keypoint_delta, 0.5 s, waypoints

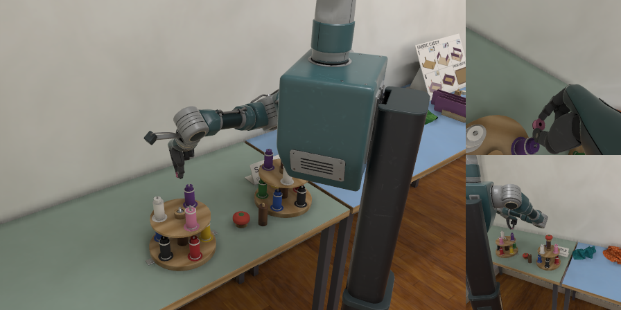R -160 658 1059, 0 100 0, -38 0 93, 6, tips 15 33 124, 16 62 125, 7 45 63, -10 43 56, -22 42 51. Base. Camera 885, 0 50 87, 100 1 0

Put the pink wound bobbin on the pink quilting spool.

R536495393502501508495501491t501510497i501490497m500500500r500500500l500500500 B500500500
